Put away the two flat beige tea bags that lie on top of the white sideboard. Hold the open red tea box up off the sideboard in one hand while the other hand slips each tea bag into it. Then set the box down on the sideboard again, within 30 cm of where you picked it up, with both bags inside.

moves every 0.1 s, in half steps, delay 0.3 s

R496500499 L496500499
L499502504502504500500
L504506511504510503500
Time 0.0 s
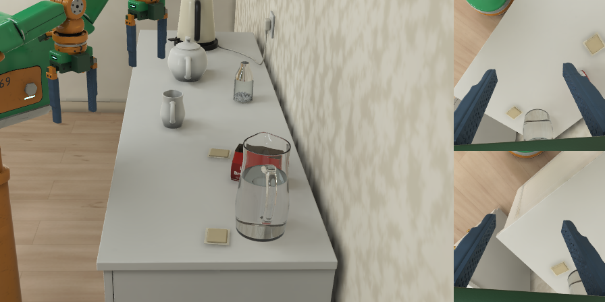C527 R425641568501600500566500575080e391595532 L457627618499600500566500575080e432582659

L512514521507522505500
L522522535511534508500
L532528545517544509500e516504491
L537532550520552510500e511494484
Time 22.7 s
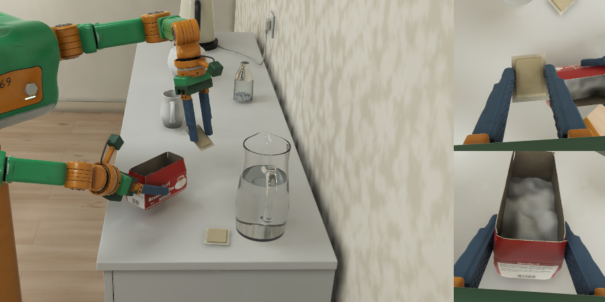C527 R466683570559547566575499434065e380643520 L487657578514598488429501429036e462609631

R489480486502520500500 L432492460510516510500
R491486494502514500500 L450496474508510510500
R491492496502508500500 L468498486505506507500
R492496498 L485500495
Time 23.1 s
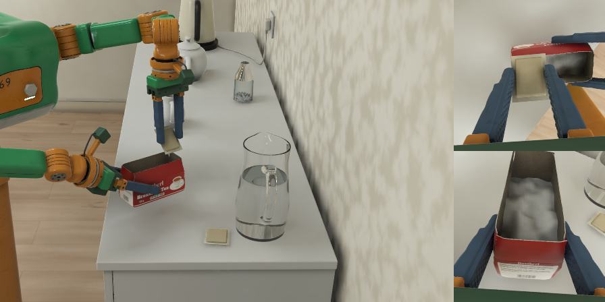C527 R464679565571546553560499420065e378631513 L471654567504600497419502441036e461606617

R494498501500502500500
R495498503
hold
hold
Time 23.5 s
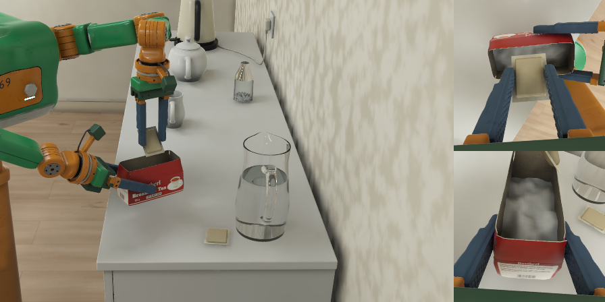C527 R463677563574546550556500417065e381622514 L465654564500600501417501445036e460605614

hold
R495498505
R493498507 L498500502
hold
hold
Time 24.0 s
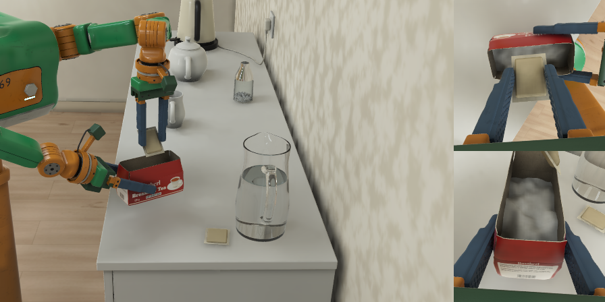C527 R463677563574546549556500417065e381622514 L465654564500600501417500444036e460605614

hold
L493506503500502500500
L491512504
L488520508
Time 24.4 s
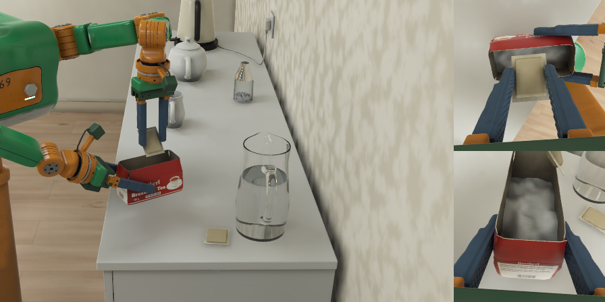C527 R463677564574546549556500417065e381621514 L465654564500600501417500444036e460605614

L486526508
L489532504498500500500
L494534501
L500536498
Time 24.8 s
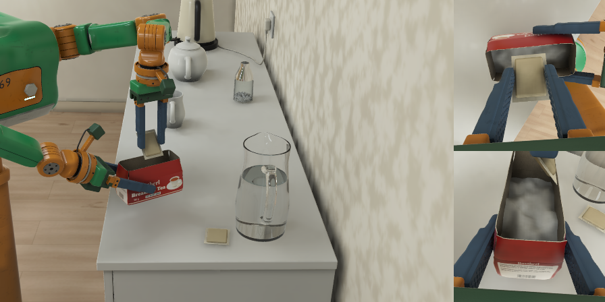C527 R462677564574546549556500417065e381621514 L464657565500600500416500445036e461608616

L503534493500500498500
L503536493
L499538494
L498538498e501512496
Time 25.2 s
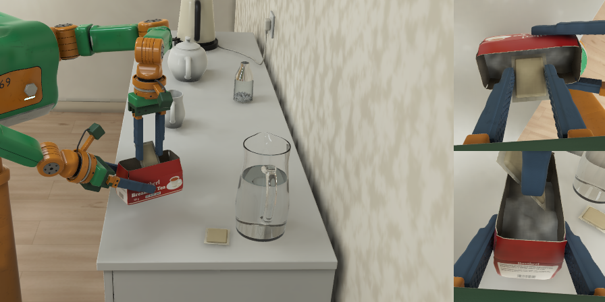C527 R463677564574546549556500417065e381621514 L464665565500600500416500445036e462611616

L498536502
L497530504
L495520503
L496508501
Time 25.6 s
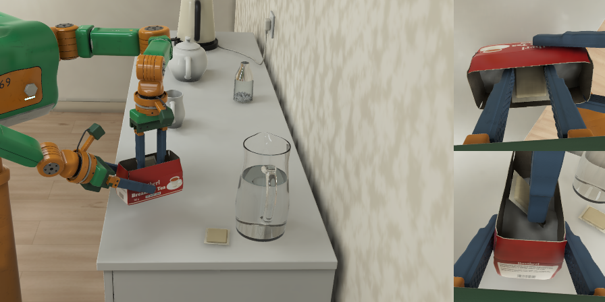C527 R463677564574546549556500417065e381621514 L464674564500600500416500445036e462614616

hold
hold
L498500502500500500517
hold
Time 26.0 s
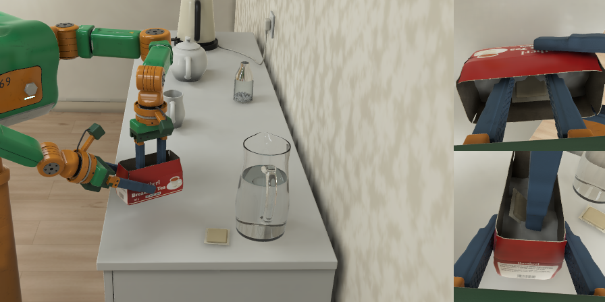C527 R463677564574546549556500417065e381621514 L464677564500600500416500445036e462616616

hold
hold
L496498499
L496488499
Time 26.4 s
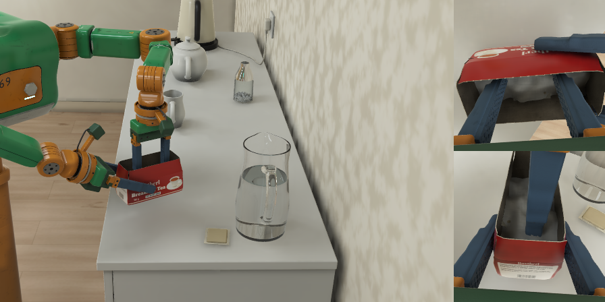C527 R463677564574546549556500417065e381621514 L464678564500600500416500445053e462616616

L496474501
L496456501
L496438499500500500503
L498428498
